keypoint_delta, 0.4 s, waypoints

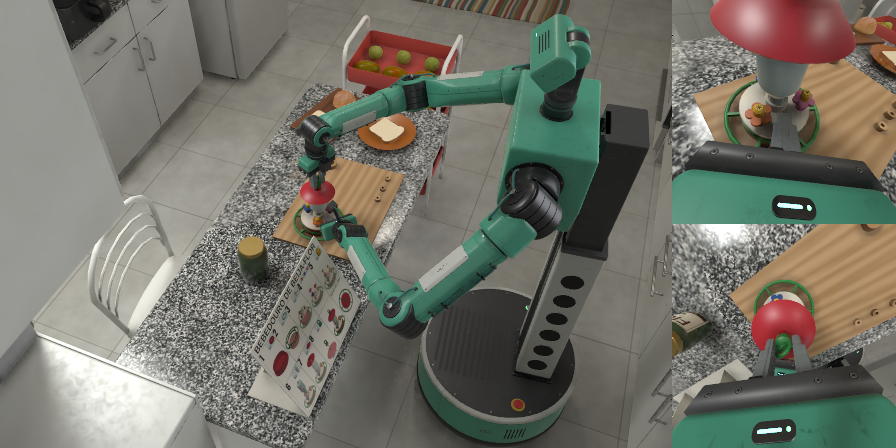R -78 1439 1438, -1 100 1, 70 0 71, 24. L -49 1586 1410, -36 52 78, 91 0 42, 0. Base. Camera 1647, -1 75 66, 100 1 0

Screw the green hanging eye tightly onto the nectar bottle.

R499512501519500517485499483 L500513500506509497498509493 B500500500
